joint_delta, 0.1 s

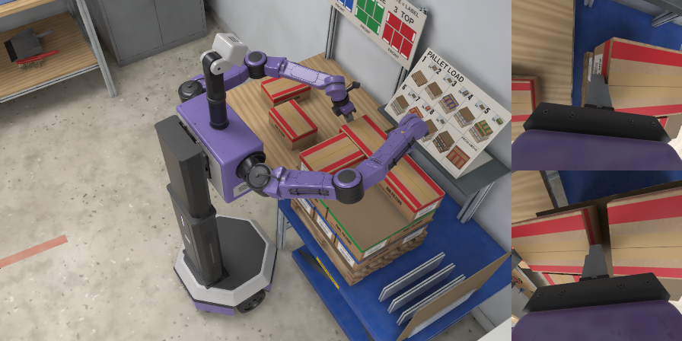R joints 119 54 62 72 87 105 -15, 580 -359 292, 2 24 -97, -6 -97 -24, 0. L joints 96 2 90 67 60 84 36, 592 -121 257, 32 -26 -91, -14 -96 23, 0. Torso joints 683. Base. Camera -457 -1017 1705, 32 50 -80, 83 -56 -2

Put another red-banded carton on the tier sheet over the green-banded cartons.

R525496488464492544451500 L500465500464501499499501 B500500500
